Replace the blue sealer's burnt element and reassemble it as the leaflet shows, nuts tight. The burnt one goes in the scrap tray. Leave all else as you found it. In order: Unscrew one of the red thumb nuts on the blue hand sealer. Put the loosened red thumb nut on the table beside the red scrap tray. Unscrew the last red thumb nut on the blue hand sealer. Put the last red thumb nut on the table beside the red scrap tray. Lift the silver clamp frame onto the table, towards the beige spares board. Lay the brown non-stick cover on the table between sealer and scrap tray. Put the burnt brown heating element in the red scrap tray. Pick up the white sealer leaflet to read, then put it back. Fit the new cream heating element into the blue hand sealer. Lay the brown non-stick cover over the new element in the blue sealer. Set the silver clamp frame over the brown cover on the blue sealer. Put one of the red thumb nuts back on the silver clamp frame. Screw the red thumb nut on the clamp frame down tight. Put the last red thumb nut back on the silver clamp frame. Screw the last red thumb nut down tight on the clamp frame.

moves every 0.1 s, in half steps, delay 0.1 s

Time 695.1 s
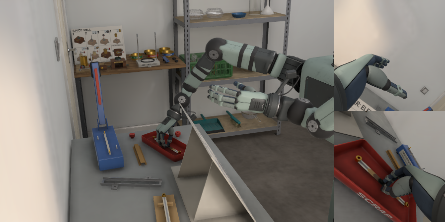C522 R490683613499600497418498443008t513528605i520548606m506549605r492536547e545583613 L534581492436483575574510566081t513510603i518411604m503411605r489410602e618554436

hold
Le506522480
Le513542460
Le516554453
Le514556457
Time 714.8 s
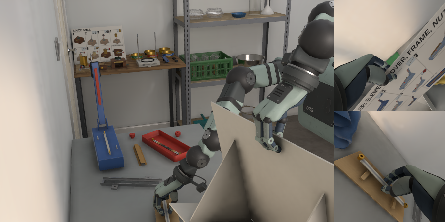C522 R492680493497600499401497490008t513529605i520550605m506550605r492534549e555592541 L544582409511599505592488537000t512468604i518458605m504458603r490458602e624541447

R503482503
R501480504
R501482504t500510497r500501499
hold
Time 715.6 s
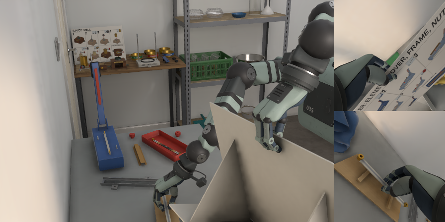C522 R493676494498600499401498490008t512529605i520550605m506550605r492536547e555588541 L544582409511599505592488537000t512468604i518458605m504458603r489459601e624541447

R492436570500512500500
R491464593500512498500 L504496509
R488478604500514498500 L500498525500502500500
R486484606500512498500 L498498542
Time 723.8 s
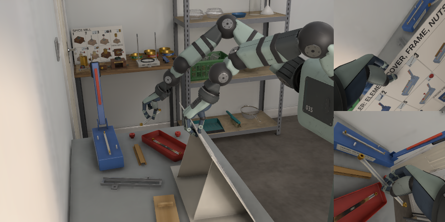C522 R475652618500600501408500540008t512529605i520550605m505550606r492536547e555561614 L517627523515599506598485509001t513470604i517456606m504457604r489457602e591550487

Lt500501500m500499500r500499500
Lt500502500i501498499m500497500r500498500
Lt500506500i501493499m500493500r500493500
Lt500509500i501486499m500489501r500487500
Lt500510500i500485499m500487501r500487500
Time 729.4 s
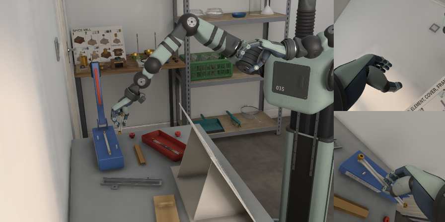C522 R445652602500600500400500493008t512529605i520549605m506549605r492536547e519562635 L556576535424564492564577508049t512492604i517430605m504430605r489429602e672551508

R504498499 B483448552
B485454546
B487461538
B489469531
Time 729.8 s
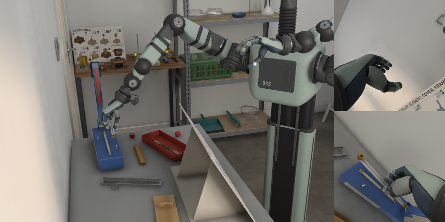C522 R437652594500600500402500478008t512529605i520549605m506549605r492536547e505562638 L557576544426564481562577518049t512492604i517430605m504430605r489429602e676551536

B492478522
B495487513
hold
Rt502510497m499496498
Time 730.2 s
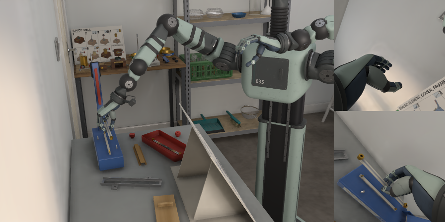C522 R435652591500600500404500473008t512529605i520549605m506549605r492536547e499562638 L557576548427564476561577521049t512492604i517430605m504430605r489429602e676551549

hold
hold
hold
hold
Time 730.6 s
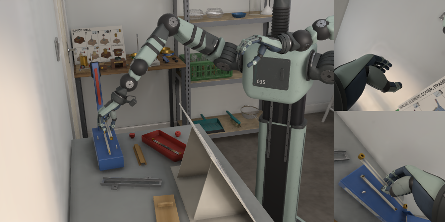C522 R435652590500600500404500473008t513529605i520549605m505549605r492536547e499562639 L558576547427564477560577521049t512492604i517430605m504430605r489429602e676551549

hold
hold
R495516515503502503500
R487536532505502505500
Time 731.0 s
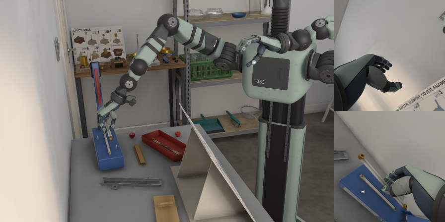C522 R435652591500600500404500473008t513529605i520549605m505549605r492536547e499562639 L558576548427564477561577521049t512492604i517430605m504430605r489429602e676551549

R482546543506504507500t500510497
R481544540505504505500
R490538527503502503500
R498526511
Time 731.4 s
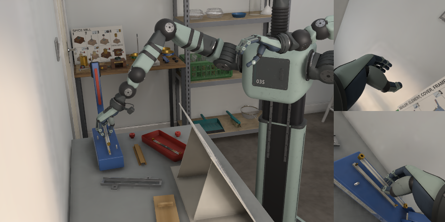C522 R431662599496600504403497475008t512529605i520549605m505549605r492536547e496567639 L557576548427564477561577521049t512492604i517430605m504430605r489429602e676551549

R504512501
hold
hold
hold
R502498500504498501500
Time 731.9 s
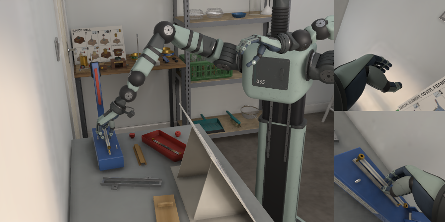C522 R431665599496600504403497475008t512529605i520549605m505549605r492536547e495569638 L558576548427564477561577521049t512492604i517430605m504430605r489429602e676551549

R503500497509496502500
R503502497
R502504500502500501500
R502506501
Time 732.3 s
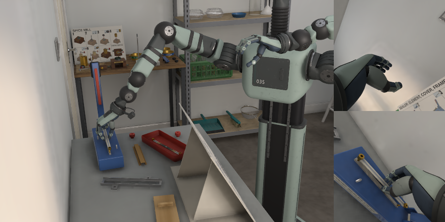C522 R431665599495600508404497473008t512529605i520549605m505549605r492536547e495569636 L557576548427564477561577521049t512492604i517430605m504430605r489429602e676551549

R503506503
hold
hold
hold
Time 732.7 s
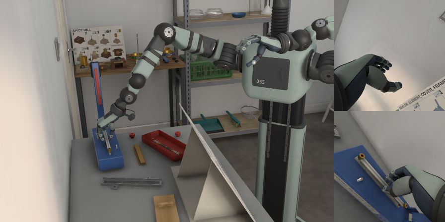C522 R431667599494599508404497474008t512529605i520549605m505549605r492536547e495570636 L557576548427564477561577521049t512492604i517430605m504430605r489429602e676551549

R502498501491500498500
R502500501485500495500
R503502503
R502502501
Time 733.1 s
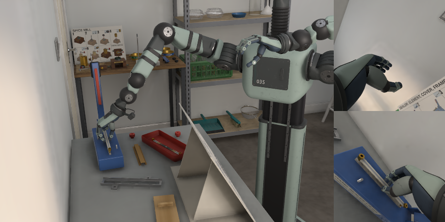C522 R431667599496600503404497474008t512529605i520549605m505549605r492536547e494570639 L558576548427564477561577521049t512492604i517430605m504430605r489429602e676551549

R502504500
R502504500
hold
hold
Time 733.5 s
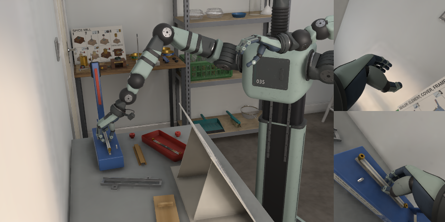C522 R431668599496600502404497474008t512529605i520549605m505549605r492536547e494571639 L557576548427564477561577521049t512492604i517430605m504430605r489429602e676551549

Rt501504499
hold
hold
R502496500t500496502i501501501m501500502r500498508
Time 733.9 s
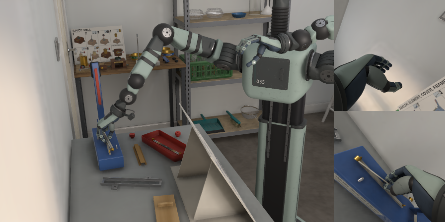C522 R431669599496600502404497474000t513537602i519546604m505546603r492536547e493571639 L557576548427564477561577521049t512492604i517430605m504430605r489429602e676551549

R502492500t500499502i501499501m501498502
R504486501499500502500i500498501m500497501
R507482502495500505500i500496500m500496500
R516474506494504510500i500499500m500499500r500500501
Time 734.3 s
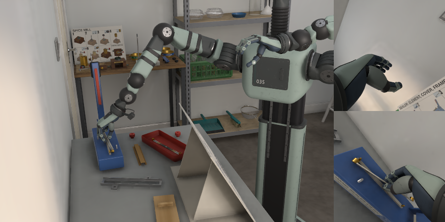C522 R431667599496600501404496474000t513535605i520546605m505545606r492534554e494570639 L557576548427564477561577521049t512492604i517430605m504430605r489429602e676551549

R527468510493508512500t500506498i499499499m500498498r500500499
R540474513495514512500t501508497i499499499m499497498r500500497
R550488519498520509500t500504498m500498499
R556496519499522506500t500503499r500500498
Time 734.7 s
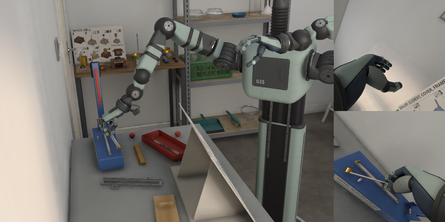C522 R435662601488599497403488480000t513537604i520545605m505544605r492534554e496565643 L557576548427564477561577521049t512492604i517430605m504430605r489429602e676551549

R556498519499520504500r500501498
R556498518499520504500
R556498519499522504500
R557498521501522506500m499497499
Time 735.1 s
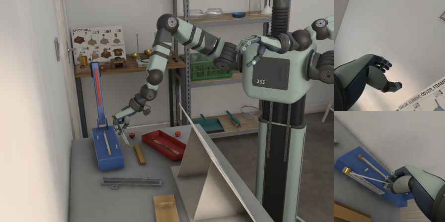C522 R446662604484599499401484495000t513537604i520545605m506544605r492535551e498562640 L557576548427564477561577521049t512492604i517430605m504430605r489429602e676551549

R555498522501522506500
R556502519501522504500t500504499i500498500
R556506519500522502500
R555512522500522502500r500500499
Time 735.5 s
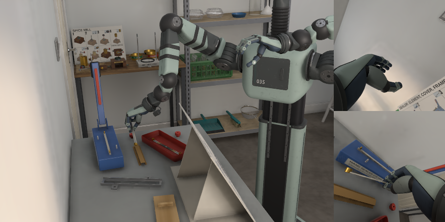C522 R458662608480598502403480511000t513537604i520545605m505543605r492535551e502561631 L558576548427564477561577521049t512492604i517430605m504430605r489429602e676551549

R555514522500522502500t500505498i499498499
R554518520500522500500i499497499m500497499
R555522522500522500500e510526456
R555524522500522500500t500505498
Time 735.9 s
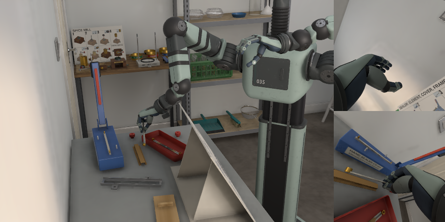C522 R469666612480598505406479526000t513537604i520544605m505543605r492535550e505563621 L558576548427564477561577521049t512492604i517430605m504430605r489429602e676551549

R554524520500522500500m500497498r500500499
R547520517500518500500t500506498
R539516515500516500500e520516464
R530512513500512500500e521508468
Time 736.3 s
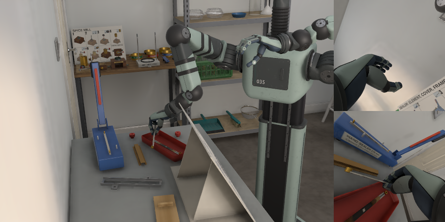C522 R480671616480598508411479539000t513537604i519544605m505543605r492535549e507569612 L558576548427564477560577521049t512492604i517430605m504430605r489429602e676551549

R523508509500508500500r500501499e521506474
R518508508500506498500t500506498e511506485
R514506507500506498500
R510502506m500496499
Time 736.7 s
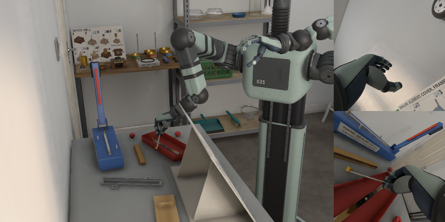C522 R485673618481598509413479546000t513538604i520544605m505543605r492536548e511571607 L558576548427564477560577521049t512492604i517430605m504430605r489429602e676551549

R505500503500502500500t500507498
Rm500496498
Ri500497499
Rt500508497i499496498m499495497r500500499
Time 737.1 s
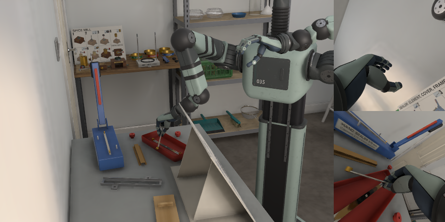C522 R487674618482598509414479547000t513538604i520544605m506543606r492536548e511571606 L558576548427564477560577521049t512492604i517430605m504430605r489429602e676551549

Rm499495498
R499500502i499497499
hold
Ri499497499
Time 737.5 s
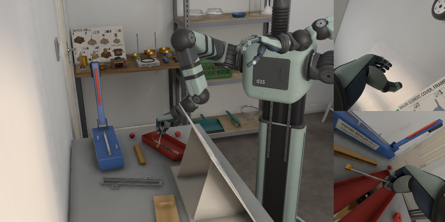C522 R486674618482598509414479547000t513538604i519543605m505542605r492536547e511571606 L558576548427564477560577521049t512492604i517430605m504430605r489429602e676551549

hold
hold
R499500502500504500500
R495502505500508500500
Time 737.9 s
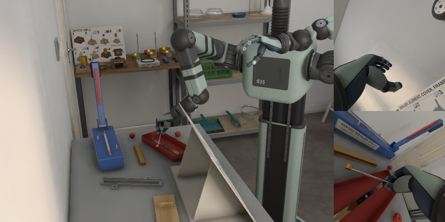C522 R486674618482598509414479547000t513538604i519543605m505542606r492536547e511571606 L558576548427564477560577521049t512492604i517430605m504430605r489429602e676551549

R498506507500510502500
R500510508501510504500
R502512508501512506500
R502512508502512508500
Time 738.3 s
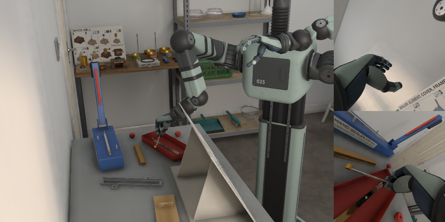C522 R486675620481598511418478553000t513538604i519543605m505542606r492536547e511573606 L558576548427564477560577521049t512492604i517430605m504430605r489429602e676551549

R504512507502508510500
R501510506503506512500
R501510504503504514500
R499508504504502518500e534536461
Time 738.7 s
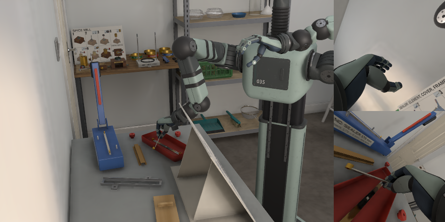C522 R486678621475596514423472558000t513538604i519543605m505542606r492536547e513579601 L558576548427564477560577521049t512492604i517430605m504430605r489429602e676551549

R499508504504500518500e540538460
R500508502504500518500e539540464
R500510500504500518500i500496499e536542469
R500510502506500517500t500505498i500498499m500497498e536542471
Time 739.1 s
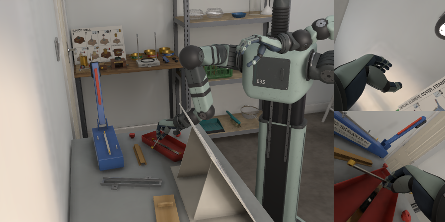C522 R485680621464592517428461557000t513538604i519544605m505542606r492536547e519586593 L558576548427564477560577521049t512492604i517430605m504430605r489429602e676551549

R500506502503500514500t500503499m500498499r500500501e535530475
R500506502502500510500r500499502
R500504502r500499503e520514489
Ri500498500e519504491
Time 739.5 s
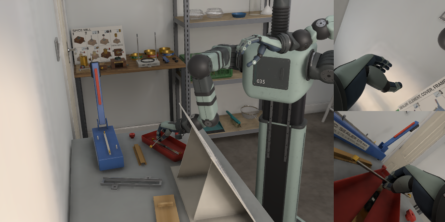C522 R485682621455587520432453556000t513537604i520544605m505543606r492535548e526593588 L558576548427564477560577521049t512492604i517430605m504430605r489429602e676550549

R500500502
Rt500505498m500497498
Rt500504499
Rm500498499r500500501
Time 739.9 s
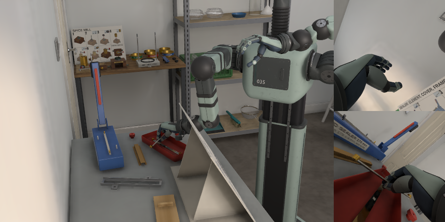C522 R485682621455587520432452556000t513537604i520544606m505542606r492535550e528593587 L558576548427564477560577521049t512492604i517430605m504430605r489429602e676551549

hold
Rt500503499i499499499
Rt500497500i500504500m500504500r500499502
Rt500488500i501510500m500511500r500499503
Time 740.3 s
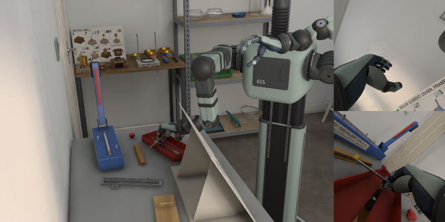C522 R485682621455587520432452556000t513537605i520544605m506543606r492535551e528593587 L558576548427564477560577521049t512492604i517430605m504430605r489429602e676551549

Rt500484500i500514500m500515500r500499504
hold
hold
Rt499494500
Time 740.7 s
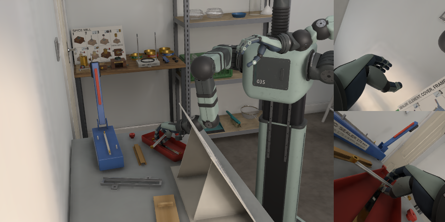C522 R485682621455587520432452556019t513525604i520556605m506556605r492534555e528593587 L558576548427564477560577521049t512492604i517430605m504430605r489429602e676551549

Rt499494500
Rt499494500
Rt499494501
Rt499494501
Rt499494501
Rt499493501
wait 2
R502500501499498496500t499493501
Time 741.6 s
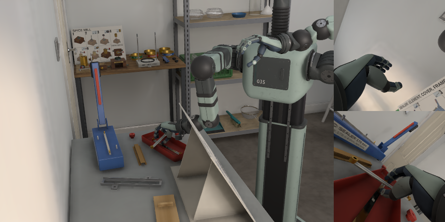C522 R485682621455587520433452556024t513521604i520558605m506558606r492534555e528593587 L558576548427564477560577521049t512492604i517430605m504430605r489429602e676551549

R504496499498496492500t499492501
R504494499495494487500
R502494500493490481500
R500494502492488475500t499497501
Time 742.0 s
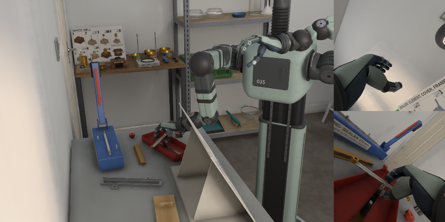C522 R486681621460590516427458555030t512516605i520558605m506558606r492534555e527590588 L558576548427564477560577521049t512492604i517430605m504430605r489429602e676551549

R499492502492488473500t500502500
R499492502492486473500t501505500
R499492502492486473500t501505499
R499492502492488473500
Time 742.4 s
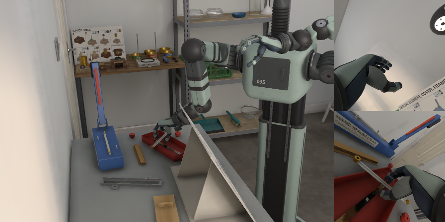C522 R486680620477597508416476549029t512517605i520558605m506558606r492534555e520579595 L558576548427564477560577521049t512492604i517430605m504430605r489429602e676551549

R499492502492488473500t500502500
R500494502492488477500t500501500
R500496502493490481500
hold
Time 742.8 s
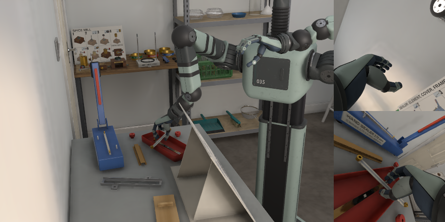C522 R486679620494600501409494542026t513520605i520558605m506558606r492534555e512568607 L558576548427564477560577521049t512492604i517430605m504430605r489429602e676551549

R500498502499498496500
hold
hold
R498500500t500502500i500498500m500498500
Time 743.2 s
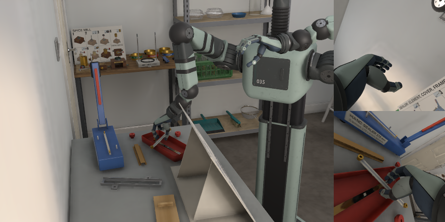C522 R486679620497600500408498540026t513520605i520558605m506558606r492534555e510566611 L558576548427564477560577521049t512492604i517430605m504430605r489429602e676551549

R496500501500502502500t500504499m499498499
Rt500508498i499496499m499496498r500500498
Rt500501500i500499500m500499500r500501500
Rt500498501m500501501r500500501
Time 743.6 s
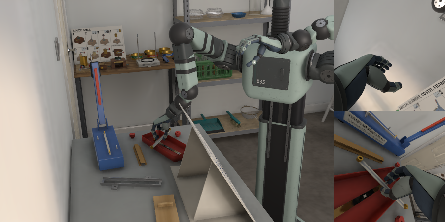C522 R485679620497600500409497541018t513525603i520555605m505555604r492534555e510566611 L558576548427564477560577521049t512492604i517430605m504430605r489429602e676551549

Rr500500501
Rt500500501i500499500m500499500
Rt500504500i500495500m500495500
Rt500506500
Rt500506500i500495500m500495500
Rt500505500i500495500m500495500
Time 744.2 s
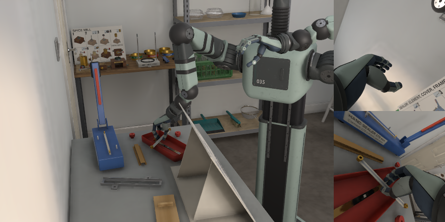C522 R485679620497600501409497541013t513527605i520552605m505552605r492534556e510566611 L558576548427564477560577521049t512492604i517430605m504430605r489429602e676551549

Rt500505500i500495500m500495500
Rt500503499i500499499m500499499
Rt501508497i499498499m500498498r500500499
Rt501511496i499497498m500497498r500500497
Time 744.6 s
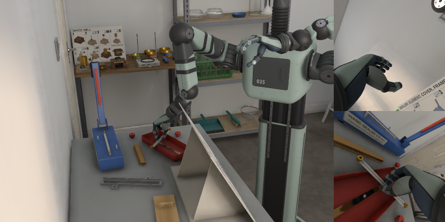C522 R485679620497600501409497541009t513528605i520550605m505550606r492534556e510566611 L558576548427564477560577521049t512492604i517430605m504430605r489429602e676551549

Rt501509497
Ri499495498m500495498r500500498
Rr500500498
Ri499495499r500500498
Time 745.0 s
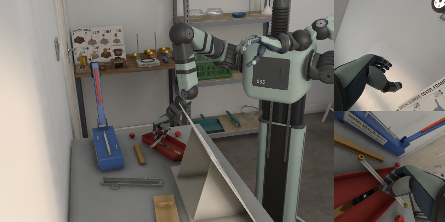C522 R485679620497600501409497541008t513530604i520550605m506550605r492534553e510566611 L558576548427564477560577521049t512492604i517430605m504430605r489429602e676551549

hold
R500496502t500509497r500500498
R500494502
R500490502r500500498
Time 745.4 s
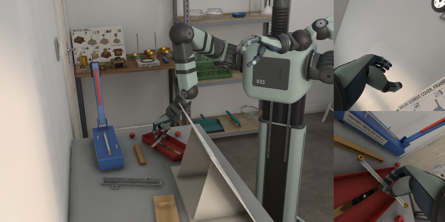C522 R485678620497600501409497541008t513529604i520550605m506550605r492534550e510566611 L558576548427564477560577521049t512492604i517430605m504430605r489429602e676551549

R502488501
R502486501
R500484502r500501499
R500482502
